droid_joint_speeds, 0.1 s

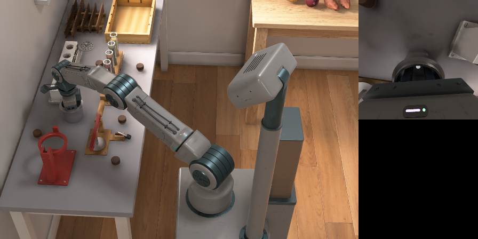R joints 34 66 -10 49 9 66 123, 605 -431 20, -1 -1 -100, 26 -97 0, 26. Torso joints 484. Base. Camera 109 1110 1598, 3 -69 -72, -100 -4 -1

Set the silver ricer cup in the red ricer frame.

[-0.01, -0.13, -0.02, -0.02, 0.00, 0.16, 0.00, 0.77, 0.000, 0.000, 0.000, 0.00]
